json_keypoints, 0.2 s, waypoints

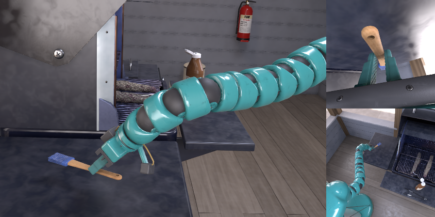R 861 -54 60, 59 -32 -74, 48 88 0, 16. Camera 774 859 543, -7 -94 -33, -100 5 6
{"arm": {"points": [790.4, -15.5, 149.7, 852.2, -69.6, 60.4, 869.3, -38.2, 60.3]}}

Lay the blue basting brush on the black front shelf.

{"arm": {"points": [752.0, -63.4, 149.9, 812.7, -117.4, 61.0, 823.9, -100.8, 60.8]}}
